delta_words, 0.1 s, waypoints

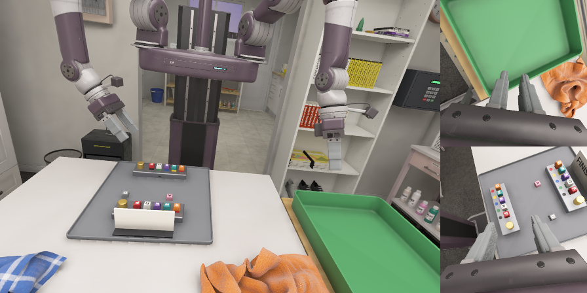R -251 280 679, 64 76 -7, -10 -1 -100, 60. L 341 249 552, 19 92 -35, -48 -23 -85, 21. Base. Camera 433, 5 39 92, 99 -13 0

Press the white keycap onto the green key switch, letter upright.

R left 3 up 2 near 1 tipaway 0 L right 1 cw 1 B500500500
